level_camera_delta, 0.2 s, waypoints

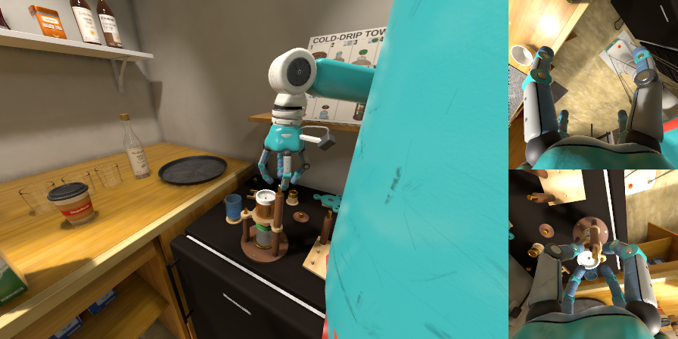R 65 187 347, 0 100 0, -100 0 2, 39, tips 0 -26 124, 26 0 123, 0 26 123, -26 0 124. L -395 17 34, 0 100 0, 53 0 85, 126, tips 0 73 123, 73 0 123, 0 -73 123, -73 0 123. Base. Head -58 25. Camera 445, 0 42 91, 100 0 0

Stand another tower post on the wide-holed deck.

R516493510500508500501t500500500i500500500m500500500r500500500 L500500500 B500500500
